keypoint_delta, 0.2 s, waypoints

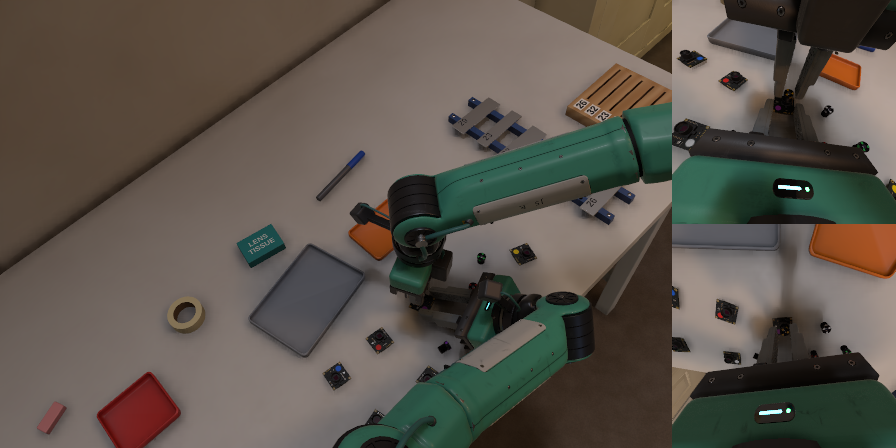R 17 831 429, -1 100 -2, 40 2 92, 18. L 37 854 415, -78 46 43, 49 0 87, 31. Camera 870, -11 82 56, 99 13 0

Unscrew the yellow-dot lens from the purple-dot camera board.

R501501501483500512515500486 L500500500495500491505500509
